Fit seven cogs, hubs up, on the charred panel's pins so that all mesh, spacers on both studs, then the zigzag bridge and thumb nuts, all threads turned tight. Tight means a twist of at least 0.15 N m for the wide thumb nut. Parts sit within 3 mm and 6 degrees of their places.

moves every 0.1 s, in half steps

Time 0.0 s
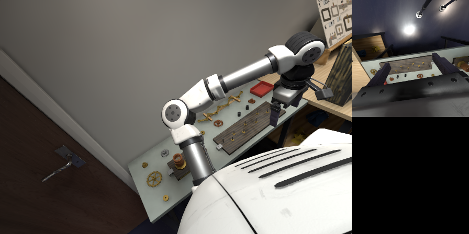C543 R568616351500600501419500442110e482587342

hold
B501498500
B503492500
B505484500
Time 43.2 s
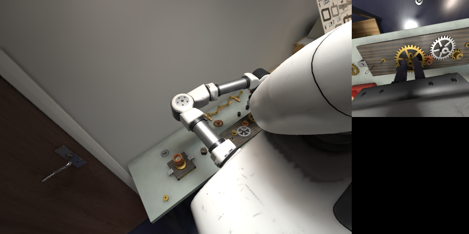C543 R567669402500600500419500441017e482605371

hold
R497500500
R498506499
R500510500
R500510500
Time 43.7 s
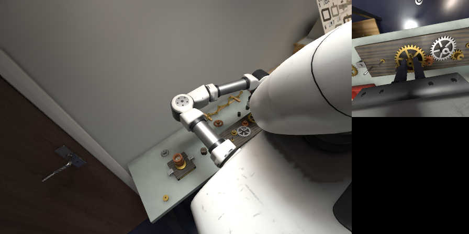C543 R567671402500600500419500441017e481605371

R500508500
R500510500
R500510500502500501500
R499510502
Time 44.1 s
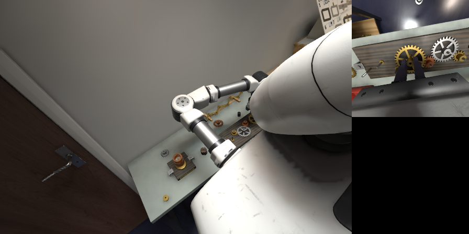C543 R567673402500600500419500442017e482606371

R499510502
R499512502
R500512500
R500510500
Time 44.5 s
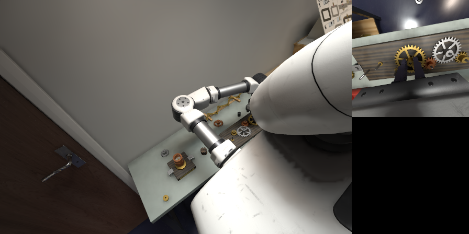C543 R567675402500600500419500441017e482607371

R500510500
R499510502
R499510502
R499510502
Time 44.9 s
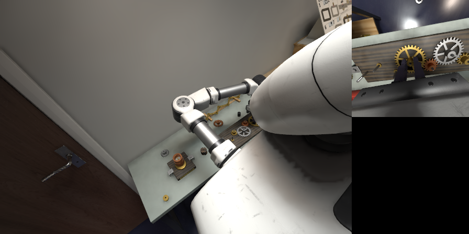C543 R567677402500600500419500442017e482608372

R500508500
hold
R500504500
hold
hold
R500500500
hold
hold
hold
R500500500500500500512
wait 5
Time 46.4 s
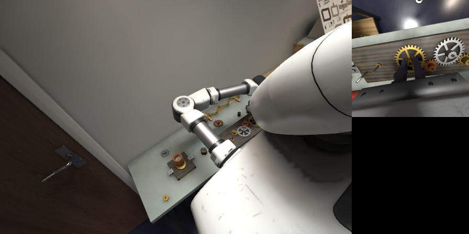C543 R567678402500600500419500441017e482608372

hold
hold
R500496500
R500482500
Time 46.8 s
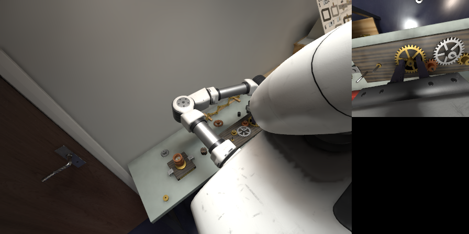C543 R567677402500600500419500441029e482608372

R496464502
R486448505500502500500
R470448510
R445464514
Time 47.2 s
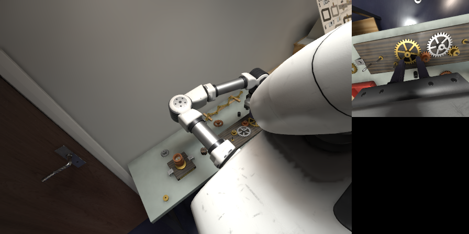C543 R563667404500600500418500442029e480604369

R421482519500502500500
R406494523
R399500525500502500500
R397502526500502500500
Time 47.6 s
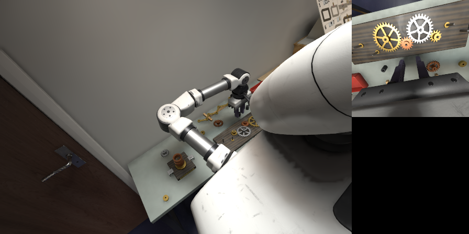C543 R544666408500600500418500443029e468605360

R395502527
R397506526500502500500
R405518524499502502500
R421534519499502502500
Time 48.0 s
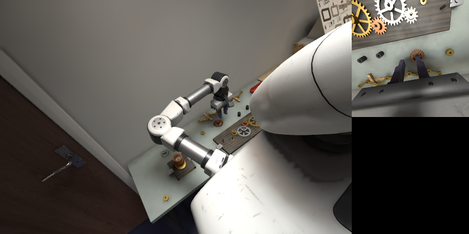C543 R523669413500600500417500444029e459608350

R445544514
R472542507502502501500
R490532503
R497516500
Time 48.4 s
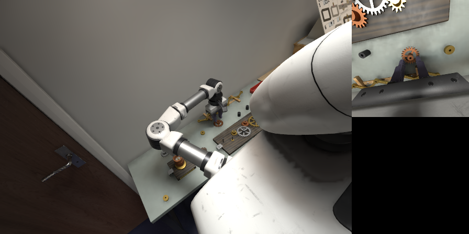C543 R518676414500600500416500445029e456613347

hold
hold
hold
R502514501
R502530501
